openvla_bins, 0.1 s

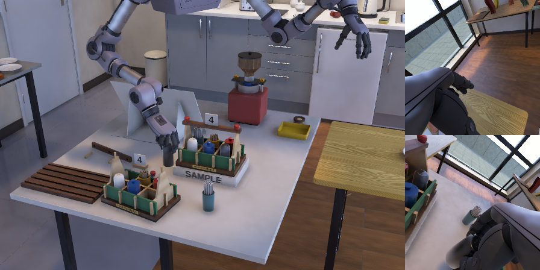R -128 51 1678, 2 89 45, 78 27 -56, 32, tips 15 22 124, 22 69 126, 5 69 126, -12 41 58, -27 39 53. L 568 -326 1751, -17 90 40, -55 -43 72, 96, tips 15 12 123, 26 -105 124, 5 -106 125, -16 -106 122, -40 -102 103. Base. Camera 966, -1 -90 -44

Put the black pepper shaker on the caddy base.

122 122 112 129 140 133 45 128 128 128 128 128 128 128 128 128 128 128 128 128 128 128 128 128 128 128 128 128 255 128 128 128 128 128 128 128 128 128 128 128 128 128 128 128 128 128 128
